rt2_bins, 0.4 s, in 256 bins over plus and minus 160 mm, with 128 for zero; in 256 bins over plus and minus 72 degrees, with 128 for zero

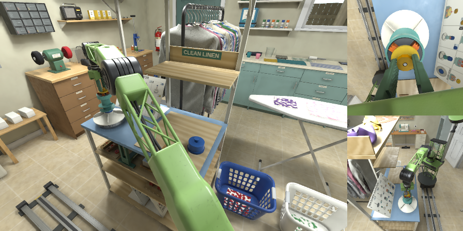R 1055 325 249, 0 0 -100, 81 -59 0, 29. Base. Head -17 33. Camera 25 169 667, 80 -25 -55, -29 -96 0

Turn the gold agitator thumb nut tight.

0 128 128 128 128 128 66 255 128 128 128 128 128
